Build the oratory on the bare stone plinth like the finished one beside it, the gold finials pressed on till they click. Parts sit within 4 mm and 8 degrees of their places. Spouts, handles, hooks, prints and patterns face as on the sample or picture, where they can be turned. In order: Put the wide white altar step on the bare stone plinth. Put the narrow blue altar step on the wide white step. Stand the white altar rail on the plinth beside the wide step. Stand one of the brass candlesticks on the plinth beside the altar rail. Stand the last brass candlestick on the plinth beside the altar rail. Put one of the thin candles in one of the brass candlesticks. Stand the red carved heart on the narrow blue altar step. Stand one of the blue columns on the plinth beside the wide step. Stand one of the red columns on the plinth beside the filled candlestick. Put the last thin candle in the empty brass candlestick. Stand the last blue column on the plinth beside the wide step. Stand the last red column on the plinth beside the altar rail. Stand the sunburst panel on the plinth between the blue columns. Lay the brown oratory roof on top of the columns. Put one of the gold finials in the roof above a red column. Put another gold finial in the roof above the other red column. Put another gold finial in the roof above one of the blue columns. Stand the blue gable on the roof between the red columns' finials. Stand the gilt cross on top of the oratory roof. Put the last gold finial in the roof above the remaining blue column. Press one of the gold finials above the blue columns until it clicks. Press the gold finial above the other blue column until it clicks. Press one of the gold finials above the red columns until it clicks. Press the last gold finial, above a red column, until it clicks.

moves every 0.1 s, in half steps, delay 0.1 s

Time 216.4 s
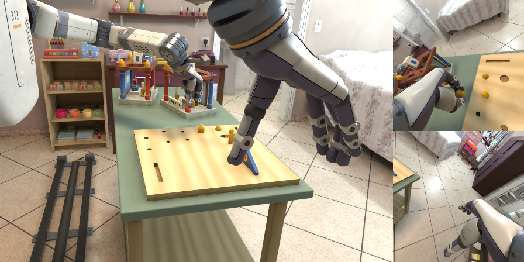C522 R525542328500600500596500527096t515488623i521606624m504606625r487607622l472604602e436486271 L496579512500600500451500413015t515469625i524442626m507437625r490460562l479461556e412530534

L493424576
L493434585
L493442590
L490450593e460474513
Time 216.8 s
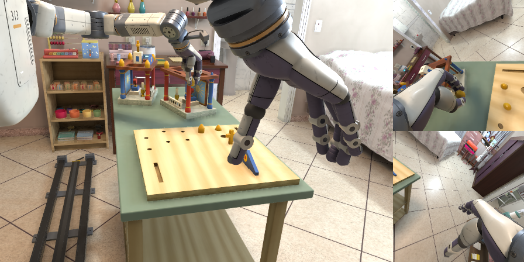C522 R525542328500600500596500527096t515488623i521606624m504606625r487607622l472604602e436486271 L495566529500600500451500413015t515469625i524442626m507437625r490460562l479461556e405524537

L490454596e466476511
L491468589e472482508
L493484579
L495504558
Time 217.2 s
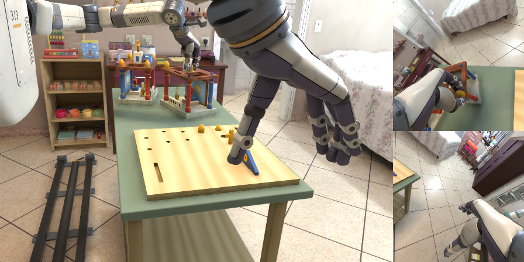C522 R525542328500600500596500527096t515488623i521606624m504606625r487607622l472604602e436486271 L493559546500600500451500413015t515469625i524442626m507437625r490460562l479461556e399521539

L497522531
L498526510
hold
hold
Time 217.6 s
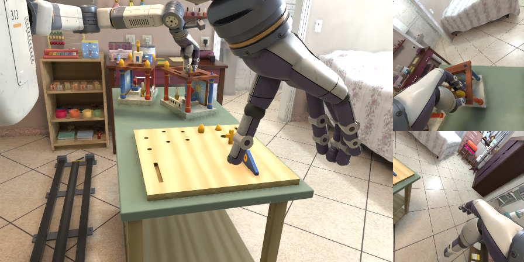C522 R525542329500600500596500527096t515488623i521606624m504606625r487607622l472604602e436486271 L492562551500600500451500413015t515469625i524442626m507437625r490460562l479461556e397522539

hold
L499502499500500497500
L499506499503500494500
L499508499
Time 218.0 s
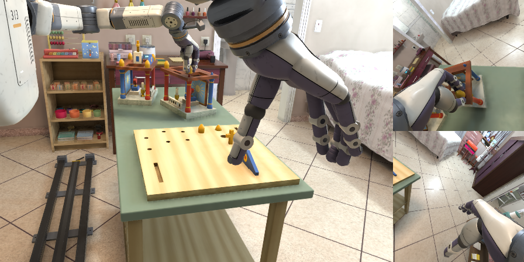C522 R525542328500600500596500527096t515488623i521606624m504606625r487607622l472604602e436486271 L492563550502600501451501413015t515469625i524442626m507437625r490460562l479461556e396522539

L500506500
L500506500
L500506500
L500508500
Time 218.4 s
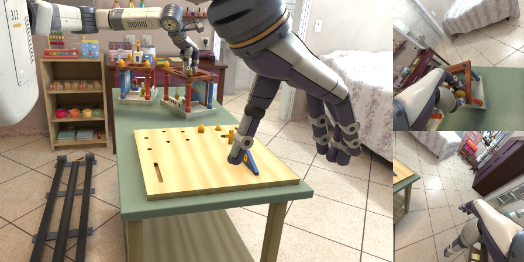C522 R525542328500600500596500527096t515488623i521606624m504606625r487607622l472604602e436486271 L492564550502600501451502413015t515469625i524442626m507437625r490460562l479461556e396522539

L500508500
L500510500
L500510500
hold
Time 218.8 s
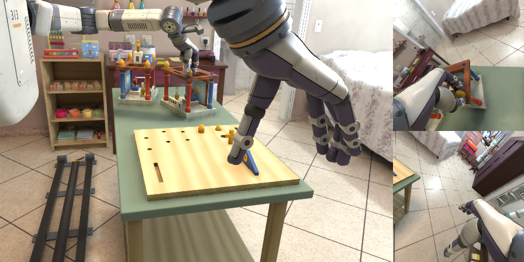C522 R525542328500600500596500527096t515488623i521606624m504606625r487607622l472604602e436486271 L492566550502600501451502413015t515469625i524442626m507437625r490460562l479461556e396523539

hold
L500502500
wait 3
Li499502499m500501500r500499500l500500499
Lt500499500i500501500r500499500l500500499
L500500500t500501500i500499500m500499500r500501500l500500501
Lt500504500i500497500m500497500r500501500l500500501
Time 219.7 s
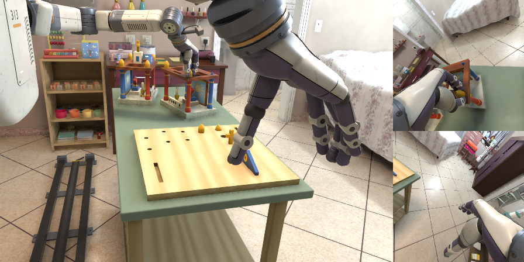C522 R525542328500600500596500527096t515488623i521606624m504606625r487607622l472604602e436486271 L492566550502600501451502413016t515470625i524441626m507437626r490459562l479461556e396523539

Lt500505500i500495500m500494500
Lt500512500i500484500m500488500r500500502l500500501
Lt500508500i500487500m500492500l500500502
Lr500500502
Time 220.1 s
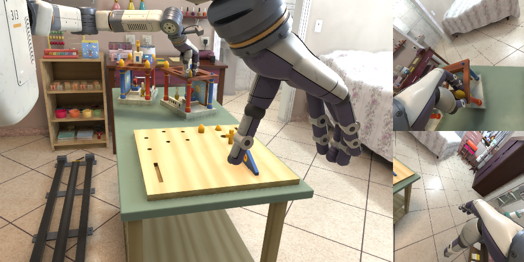C522 R525542328500600500596500527096t515488623i521606624m504606625r487607622l472604602e436486271 L492566550502600501451502413028t515475625i524435626m507430626r490460562l478461557e396523539

Lr500500502
Ll501500501
Lr500500502
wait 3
L500496500
L500484500
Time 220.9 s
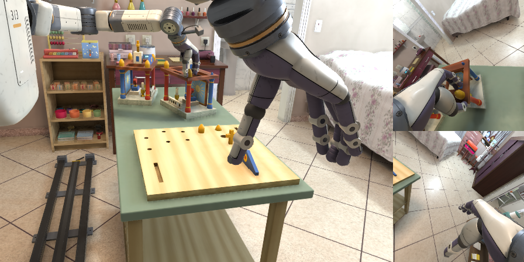C522 R525542328500600500596500527096t515488623i521606624m504606625r487607622l472604602e436486271 L492566550502600501451502413040t515481625i524426626m507426626r490460566l479461559e396523539

L500468497
L505448485
L509440466
L518462435
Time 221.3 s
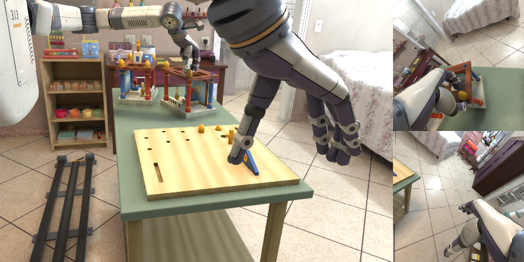C522 R525542329500600500596500527096t515488623i521606624m504606625r487607622l472604602e436486271 L493559549503600501451502413040t515481625i524426626m507426626r490460566l479461559e398521539

L526494409499500501500e548496490
L530524396
L530540396500500503500
L529552400
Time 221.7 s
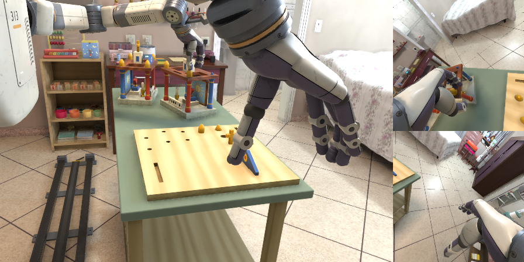C522 R525542328500600500596500527096t515488623i521606624m504606625r487607622l472604602e436486271 L497557533502600501451502413040t515481625i524426626m507426626r490460566l479461559e405521537

L526556403499500501500
L526564409
L523574417499500501500e553528471
L520588431
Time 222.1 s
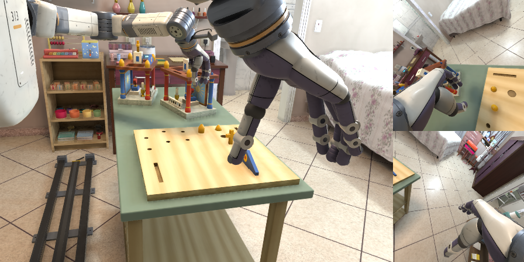C522 R525542328500600500596500527096t515488623i521606624m504606625r487607622l472604602e436486271 L502568514501600501451501413040t515481625i524426626m507426626r490460566l479461559e416527533

L514592448499502501500
L508592468
L505582485
L501564496
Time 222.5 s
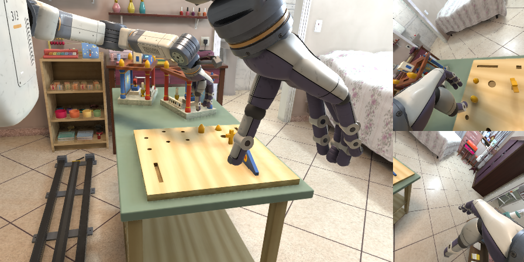C522 R525542328500600500596500527096t515488623i521606624m504606625r487607622l472604602e436486271 L505586503500600500451500413040t515481625i524426626m507426626r490460566l479461559e423534528

L500546500
L500524500
hold
hold
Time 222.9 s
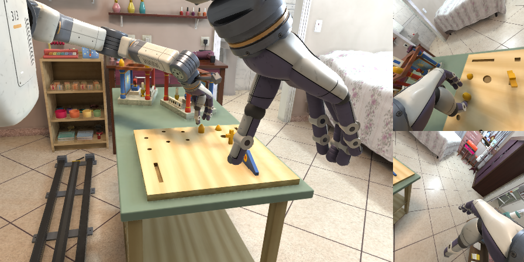C522 R525542328500600500596500527096t515488623i521606624m504606625r487607622l472604602e436486271 L505596502500600500451500413040t515481625i524426626m507426626r490460566l479461559e423539526

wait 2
L501510501500498500500t500494500i500506500m500506500
L500524503
L499534501t500494500i500507500m500506500e501508496
L499536501t500495500i500507500m500506500
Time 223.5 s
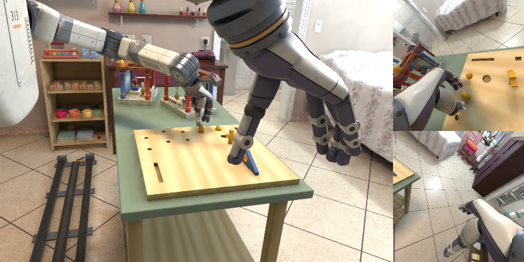C522 R525542328500600500596500527096t515488623i521606624m504606625r487607622l472604602e436486271 L506599502500600500451500413030t515476625i524431626m507431626r490460566l479461559e423540526

L500528500t500495500i500507500m500506500
L500522500t500495500i500507500m500506500
L500510500t500495500i500507500m500506500
Lt500500499i500502500m500506500
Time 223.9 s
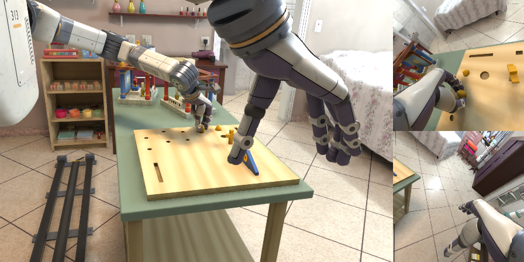C522 R525542328500600500596500527096t515488623i521606624m504606625r487607622l472604602e436486271 L506604502500600500451500413018t515471625i524439626m507437626r490460566l479461559e424542525

Lt500496499i499503499m500502499
Lt500494498r500499498l500500499
Lr500500497l500500498
L500492500t500495499l500500497
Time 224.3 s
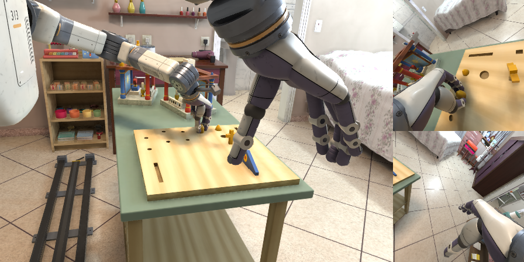C522 R525542328500600500596500527096t515488623i521606624m504606625r487607622l472604602e436486271 L505605502500600500451500413016t515471624i524440626m507439626r490460565l479461559e424542525

L500478500r500500498
L501456501
L501434501
L500412500t501495499r499499499e503460511
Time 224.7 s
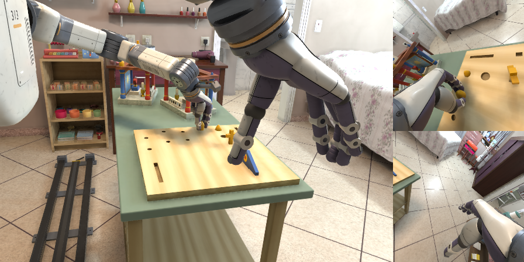C522 R525542328500600500596500527096t515488623i521606624m504606625r487607622l472604602e436486271 L505600502500600500451500413016t515471624i524440626m507439626r490460563l479461556e423541526

L500396500
L498388507
L497388523
L494400545
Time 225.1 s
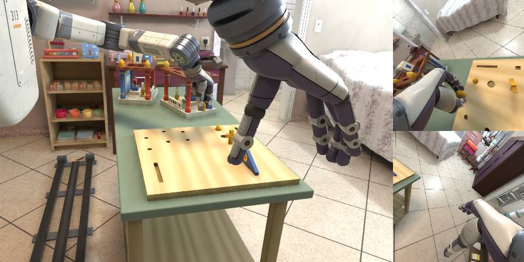C522 R525542328500600500596500527096t515488623i521606624m504606625r487607622l472604602e436486271 L505581503500600500451500413016t515470624i524440626m507439626r490459562l479461556e423532528

L490416571e464454526
L486434592
L483450603
L481464607
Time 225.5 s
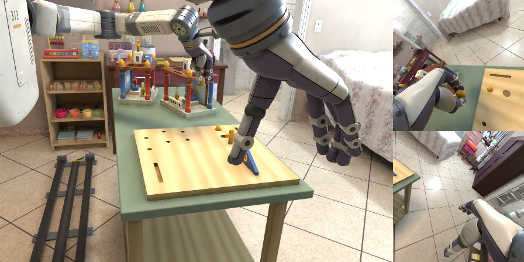C522 R525542328500600500596500527096t515488623i521606624m504606625r487607622l472604602e436486271 L503562518500600500451500413016t515470624i524440626m507439626r490459562l479461556e415523534

L482470611
L484472613
L482474611
L482474611
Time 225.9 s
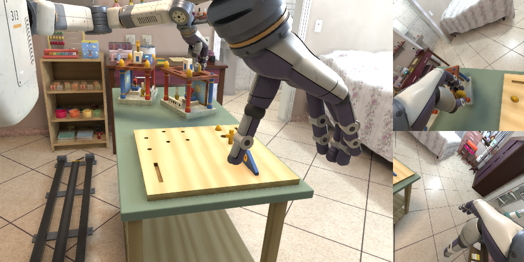C522 R525542328500600500596500527096t515488623i521606624m504606625r487607622l472604602e436486271 L500557537500600500451500413016t515470624i524440626m507439626r490459562l479461556e407521537

L482476611e470482509
L481474613
L482474611
L481474613
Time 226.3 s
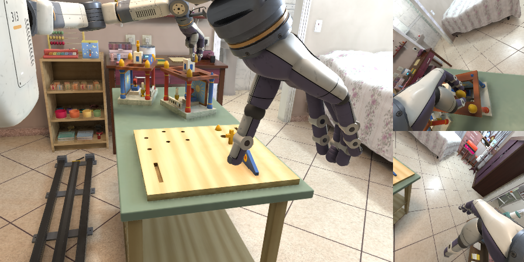C522 R525542328500600500596500527096t515488623i521606624m504606625r487607622l472604602e436487271 L496551563500600499451499413016t515470624i524440626m507439626r490459562l479461556e401518539

L482476611
L482478611
L484482613
L484500610
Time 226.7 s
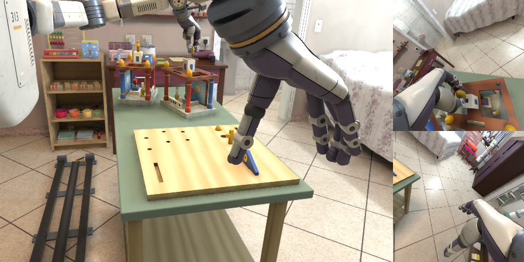C522 R525542328500600500596500527096t515488623i521606624m504606625r487607622l472604602e436487271 L492546585500600499451499413016t515470624i524440626m507439626r490459562l479461556e404517538

L485526603
L489552580
L492570549e516514496
L497570520
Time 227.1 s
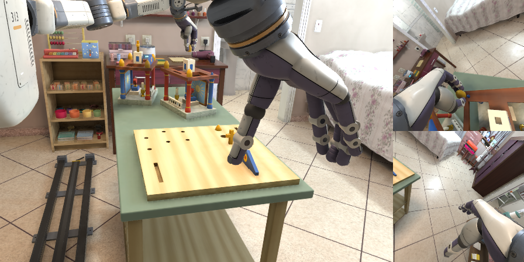C522 R525542328500600500596500527096t515488623i521606624m504606625r487607622l472604602e436486271 L489552604500600499451499413016t515470624i524440626m507439626r490459562l479461556e410518536

L500556506
L500538500
hold
hold
